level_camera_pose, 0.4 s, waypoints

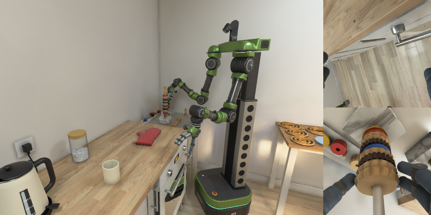R 63 463 1949, -36 92 -18, 45 -1 -89, 55, tips 0 -37 145, 12 36 147, -12 36 147. L 134 531 948, -54 74 -40, 59 68 44, 126, tips 0 75 145, 12 -74 147, -12 -74 147. Base. Camera 1513, 0 28 96, 100 1 0
R516616737464592482545499411055t500500500i500500500m500500500 L534633487446574460559568544126t500500500i500500500m500500500 B500500500

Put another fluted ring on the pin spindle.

R519610738464592482545499411061t500497500i500503500m500503500
